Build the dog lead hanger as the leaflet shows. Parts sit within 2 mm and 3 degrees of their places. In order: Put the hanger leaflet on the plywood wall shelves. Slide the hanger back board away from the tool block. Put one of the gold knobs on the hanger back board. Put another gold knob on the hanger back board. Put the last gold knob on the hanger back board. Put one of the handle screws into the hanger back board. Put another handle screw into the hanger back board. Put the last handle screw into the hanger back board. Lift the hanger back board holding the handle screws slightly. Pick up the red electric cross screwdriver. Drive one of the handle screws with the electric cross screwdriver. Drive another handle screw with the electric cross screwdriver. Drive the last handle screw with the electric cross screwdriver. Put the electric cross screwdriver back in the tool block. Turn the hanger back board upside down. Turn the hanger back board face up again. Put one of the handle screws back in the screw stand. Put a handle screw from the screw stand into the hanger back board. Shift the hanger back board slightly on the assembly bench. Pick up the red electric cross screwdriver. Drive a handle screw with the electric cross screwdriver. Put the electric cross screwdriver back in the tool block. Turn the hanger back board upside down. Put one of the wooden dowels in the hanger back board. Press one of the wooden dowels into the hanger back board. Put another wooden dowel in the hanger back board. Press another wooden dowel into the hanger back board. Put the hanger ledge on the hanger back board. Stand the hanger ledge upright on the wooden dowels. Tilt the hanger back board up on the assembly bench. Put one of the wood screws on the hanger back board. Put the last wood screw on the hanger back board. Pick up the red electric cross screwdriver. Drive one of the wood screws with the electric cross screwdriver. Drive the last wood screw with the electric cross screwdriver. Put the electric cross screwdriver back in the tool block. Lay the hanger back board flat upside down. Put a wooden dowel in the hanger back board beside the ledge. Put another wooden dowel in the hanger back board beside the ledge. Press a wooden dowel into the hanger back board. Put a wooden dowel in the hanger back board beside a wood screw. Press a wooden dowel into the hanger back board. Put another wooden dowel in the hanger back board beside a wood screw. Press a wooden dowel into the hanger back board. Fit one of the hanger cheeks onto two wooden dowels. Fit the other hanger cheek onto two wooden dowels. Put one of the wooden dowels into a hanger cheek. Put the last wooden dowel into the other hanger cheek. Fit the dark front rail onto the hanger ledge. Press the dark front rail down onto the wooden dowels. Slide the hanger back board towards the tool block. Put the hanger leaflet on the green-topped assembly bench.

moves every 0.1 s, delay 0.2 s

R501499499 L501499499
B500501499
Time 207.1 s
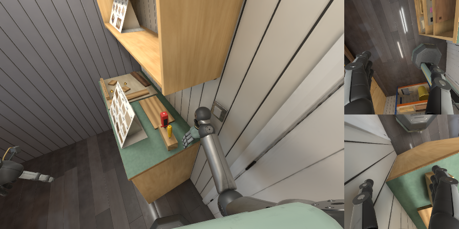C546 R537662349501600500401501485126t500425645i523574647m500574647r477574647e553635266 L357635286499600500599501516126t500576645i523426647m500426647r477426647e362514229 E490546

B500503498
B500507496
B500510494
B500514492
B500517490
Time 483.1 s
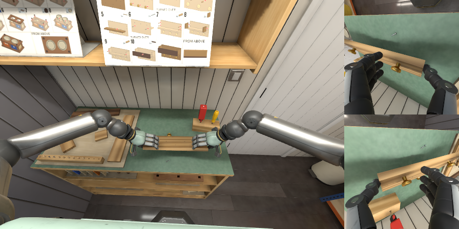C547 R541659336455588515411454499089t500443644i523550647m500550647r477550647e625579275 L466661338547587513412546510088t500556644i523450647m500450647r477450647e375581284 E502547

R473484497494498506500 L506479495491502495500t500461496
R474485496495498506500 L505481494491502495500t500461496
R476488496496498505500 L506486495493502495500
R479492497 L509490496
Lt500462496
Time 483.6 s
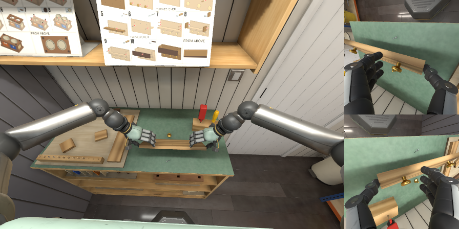C547 R537653335454589504411454505090t500442644i523550647m500550647r477550647e622577280 L461654337546589500411546504089t500557644i523450647m500450647r477450647e376578287 E502547

hold
Rt500539496 Lt500462497
L516495499
hold
Lt500462497
Rt500538497 Lt500462497
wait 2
R480492489 L510491489t500462497
R474488479 L504487479
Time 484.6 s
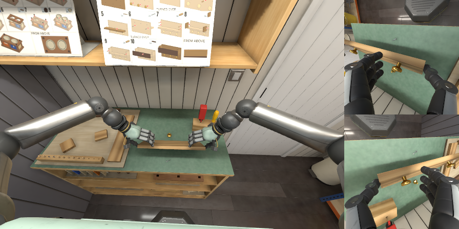C547 R536652335454589502411454505090t500443643i523550647m500550647r477550647e621576282 L460653337546589498411546503090t500557644i523450647m500450647r477450647e376577287 E502547

R468485474 L498485473
R467484475t500538498 L496484474
R467485483 L497485483
R470487496t500538498 L499487496
R475489512t500538498 L504489512t500462497
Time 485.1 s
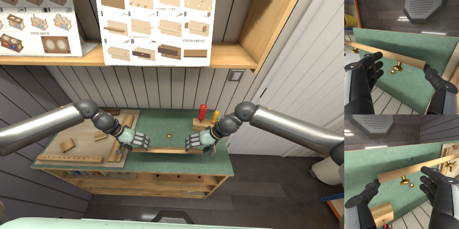C547 R529649326454589503411454505090t500442644i523550647m500550647r477550647e621577281 L454649328546589498411546503090t500557644i523450647m500450647r477450647e369574279 E502547

R479491524 L507491524
R483493531 L511493531
R485495534 L514494534e518502525
R487497534 L516497534
R487500534 L517499533
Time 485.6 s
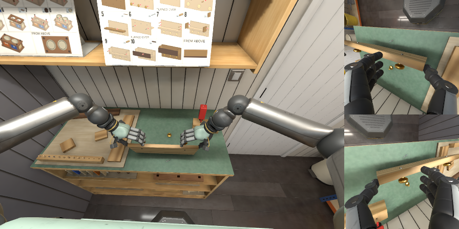C547 R524645332454589502411454505091t500441644i523550647m500550647r477550647e615576288 L449646334547588498412547503090t500557644i523450647m500450647r477450647e370572281 E502547

R487503534 L517503533
R487506533t500539497 L517506533
R487511532503499506500 L518511531502501495500t500463498
R487515530504499506500e481505511 L518515529504501494500t500464498
R486518526507499506500 L518520525506502494500
